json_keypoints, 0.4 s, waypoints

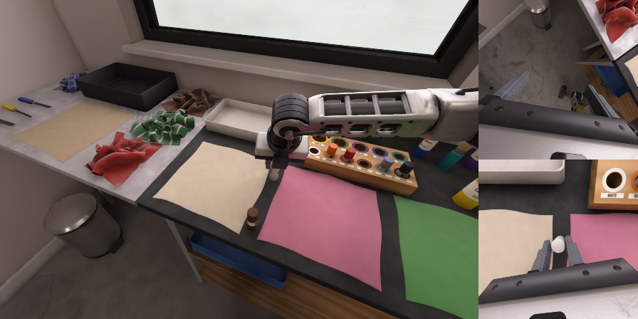R 466 -158 55, 33 -10 -94, -27 -96 0, 28. L 294 441 208, 25 5 -97, 17 -99 0, 110. Base. Head -8 45. Camera 121 -11 438, 70 -10 -71, -14 -99 0
{"right": {"points": [426.3, -146.6, 168.1, 472.2, -134.8, 55.2, 459.2, -181.4, 55.4]}, "left": {"points": [263.6, 435.3, 323.7, 305.2, 376.8, 207.6, 283.0, 504.9, 207.9]}, "base": [0.0, 0.0, 0.000], "head": [-0.138, 0.786]}

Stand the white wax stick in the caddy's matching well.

{"right": {"points": [426.3, -146.6, 168.1, 471.1, -138.8, 55.3, 460.4, -177.3, 55.4]}, "base": [0.1, 0.0, 0.000]}
